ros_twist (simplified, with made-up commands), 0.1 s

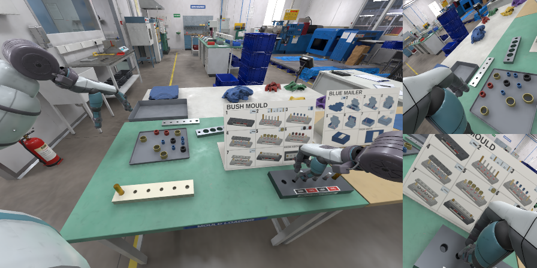R 660 -174 937, 0 0 -100, 86 50 0, 0, tips 21 43 153, 25 70 155, 9 55 79. L 497 568 1081, 0 0 -100, -100 0 0, 119, tips 21 14 152, 30 -130 154, 6 -130 154. Base. Head 26 39. Camera 222 37 1374, 70 33 -64, 43 -90 0

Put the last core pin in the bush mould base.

right_twist: {linear: {x: -0.001, y: 0.001, z: -0.027}, angular: {x: 0.06, y: -0.02, z: 0.00}}
right_gripper: {position: 0.000}
right_thumb: {thumb_x: 0.000, thumb_y: 0.000, thumb_z: 0.000}
right_index: {index_x: 0.000, index_y: 0.000, index_z: 0.000}
right_middle: {middle_x: 0.000, middle_y: 0.000, middle_z: 0.000}
left_twist: {linear: {x: 0.000, y: 0.000, z: 0.000}, angular: {x: 0.00, y: 0.00, z: 0.00}}
left_gripper: {position: 0.119}
left_thumb: {thumb_x: 0.000, thumb_y: 0.000, thumb_z: 0.000}
left_index: {index_x: 0.000, index_y: 0.000, index_z: 0.000}
left_middle: {middle_x: 0.000, middle_y: 0.000, middle_z: 0.000}
cmd_vel: {linear: {x: 0.000, y: 0.000}, angular: {z: 0.00}}
head: {pan: 0.00, tilt: 0.00}
